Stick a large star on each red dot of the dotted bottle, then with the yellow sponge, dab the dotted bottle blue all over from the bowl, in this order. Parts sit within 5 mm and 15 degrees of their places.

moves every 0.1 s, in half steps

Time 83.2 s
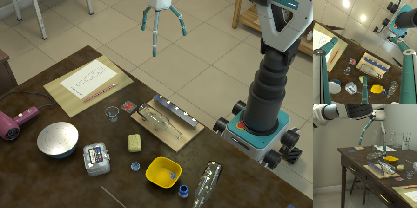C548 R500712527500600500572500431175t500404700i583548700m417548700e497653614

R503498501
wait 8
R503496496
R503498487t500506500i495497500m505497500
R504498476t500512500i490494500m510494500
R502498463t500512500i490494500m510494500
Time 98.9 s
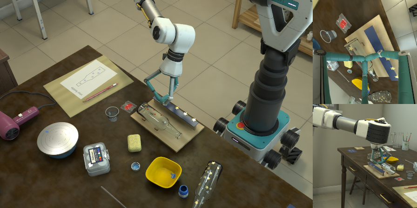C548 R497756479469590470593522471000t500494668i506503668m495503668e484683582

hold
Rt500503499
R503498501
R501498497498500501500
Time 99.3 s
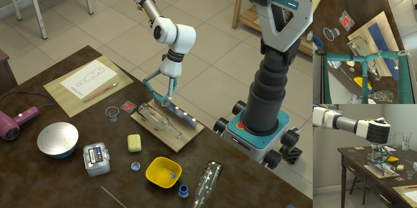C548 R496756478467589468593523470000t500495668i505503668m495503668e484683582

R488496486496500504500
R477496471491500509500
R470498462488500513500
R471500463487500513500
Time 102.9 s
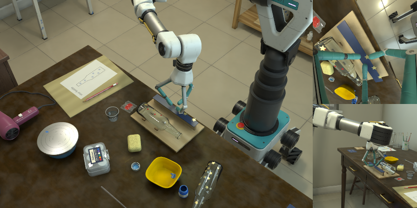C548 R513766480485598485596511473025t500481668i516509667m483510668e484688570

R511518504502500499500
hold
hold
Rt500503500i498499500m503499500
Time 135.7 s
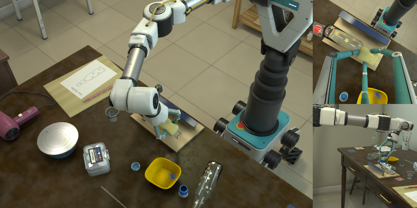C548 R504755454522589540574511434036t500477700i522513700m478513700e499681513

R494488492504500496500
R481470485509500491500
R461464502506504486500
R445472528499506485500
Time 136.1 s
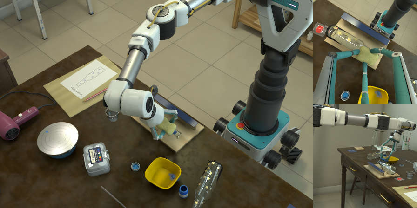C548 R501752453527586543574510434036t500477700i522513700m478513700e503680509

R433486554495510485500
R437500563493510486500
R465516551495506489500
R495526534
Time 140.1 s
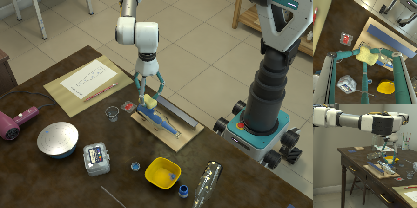C548 R486748480494600494571500429036t500477700i522513700m478513700e483675573

R547494456
R565496438
R565504438
R546518457
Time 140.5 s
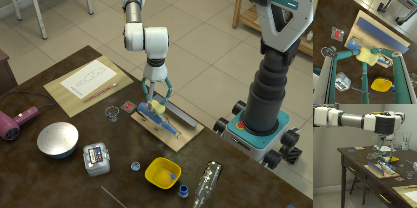C548 R494748471494600494571500429036t500477700i522513700m478513700e483676562

R524530477
R508526494
R503512501498500501500
R507488505494500505500
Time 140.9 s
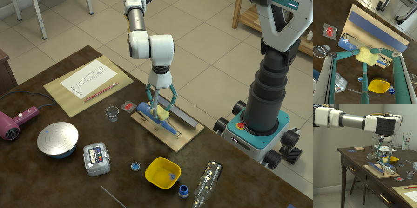C548 R497752468494600494571500429036t500477700i522513700m478513700e483678559

R514472511488500513500
R530470505483500520500
R544480498482502527500
R554494491482504531500
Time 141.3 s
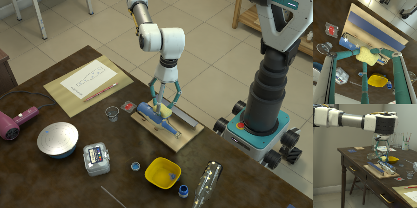C548 R500748468483598486570502429036t500477700i522513700m478513700e483676562

R556502488480504532500
R555506486480504532500
R554510487480502532500
R552516483480502532500e512568452
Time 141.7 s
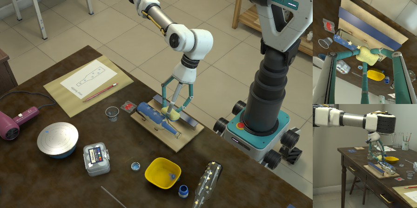C548 R508749465464590476568507427036t500477700i522513700m478513700e483676555

R546522479480502532500e520620459
R522534478486504521500e521620476
R499540476
R489530483
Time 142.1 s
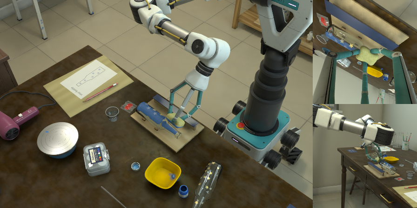C548 R512754461452582469565510425036t500477700i522513700m478513700e486693549

R496514493497500504500
R513488512493500508500e500510509
R522472527489498510500e502522521
R504470547486496507500e492516569
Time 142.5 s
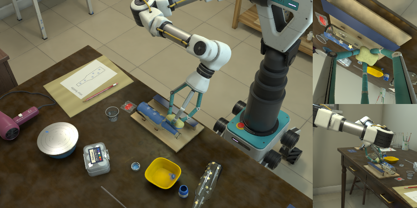C548 R512754461449579466565510425036t500477700i522513700m478513700e487696550

R476478563483492502500
R450490570483488497500
R443502564485488496500
R451514536490492498500
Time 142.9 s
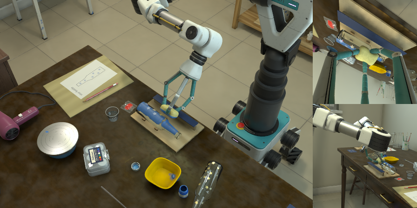C548 R505752472451575456569502428036t500477700i522513700m478513700e485695573

R468524507
R484520490498498501500
R496508493
R509488504
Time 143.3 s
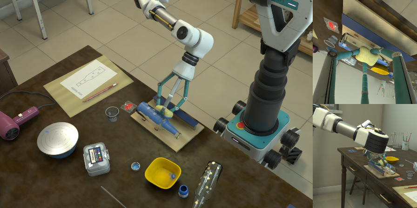C548 R501755473452574453571501429036t500477700i522513700m478513700e486695580

R513476518e498482519
R494476537e502470553
R469482554
R446492563
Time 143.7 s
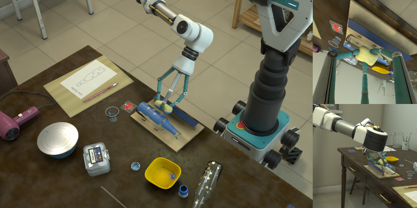C548 R500752478452574453571501429036t500477700i522513700m478513700e486691586

R439500557
R449512532
R465522506
R483520493
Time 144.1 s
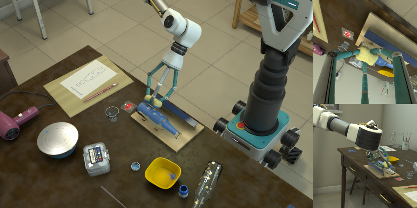C548 R491754485453574453571501429036t500477700i522513700m478513700e489688599

R495508494
R509488504
R515476513
R515478513
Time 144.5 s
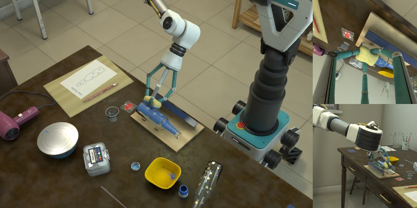C548 R491754485453574453571501429036t500477700i522513700m478513700e489688600

hold
R505494502
hold
hold
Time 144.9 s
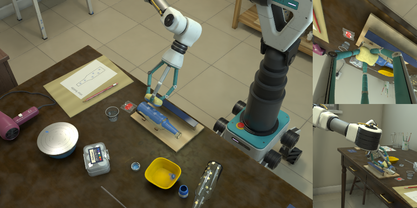C548 R491752486452574453571501429036t500477700i522513700m478513700e489687600

R513494489503500496500
R525492474506500495500e486500462
R539488454509500491500
R555486439513502489500
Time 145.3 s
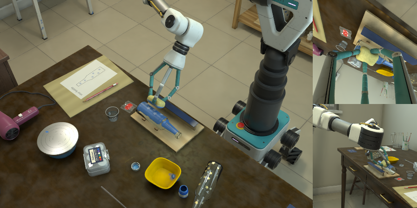C548 R495752482455577455571500429036t500477700i522513700m478513700e487688593

R560486432519506493500
R561488429524510499500
R559492430528516506500e499516315
R557496436528518511500e515512316
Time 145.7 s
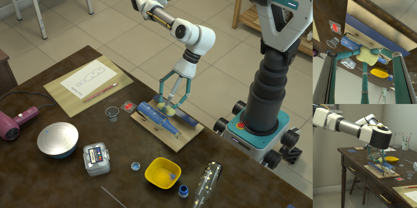C548 R504751471455583468567508426036t500477700i522513700m478513700e484692565

R549496446524516513500e523506345
R536500460519512511500e524506387
R514516470511508508500e518510437
R496532478e511514477
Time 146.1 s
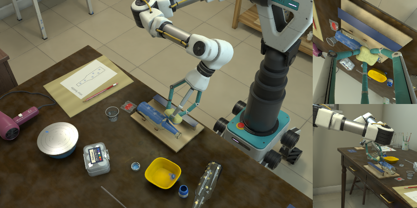C548 R510751464448583482560521423036t500477700i522513700m478513700e488693542

R490530485
R495512494500500500500
R505482502504500496500
R510458506510500488500
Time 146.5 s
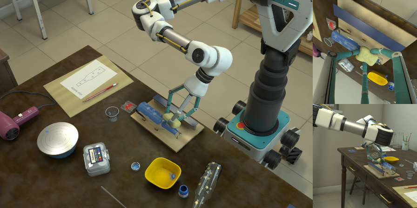C548 R509754462448584484559522423036t500477700i522513700m478513700e489694541

R504454500519500479500
R493462490527500473500
R484476481533500468500e502474477
R479484477535500467500e503458470
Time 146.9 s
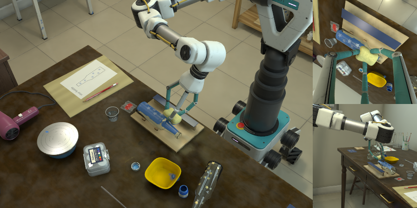C548 R509748462460592496563524426036t500477700i522513700m478513700e489690538

R480488474533500468500e505446464
R478490473533500468500e508440458
R478494473533500468500e513444454
R476496474533500468500e519448448
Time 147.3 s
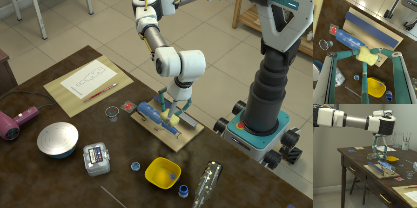C548 R506748459480597516568526431036t500477700i522513700m478513700e490680531

R478500473531500469500e527456442
R479502475531500469500e534464434
R479508477531500469500e543476425
R480514479530500470500e548490422
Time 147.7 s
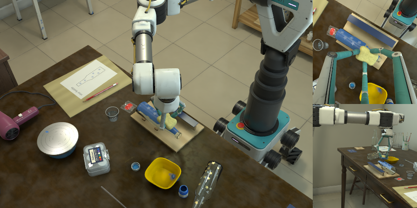C548 R503748456499593536573525436036t500477700i522513700m478513700e496673519

R493528490521500479500e536506446
R504538504
R510534511
R505514506
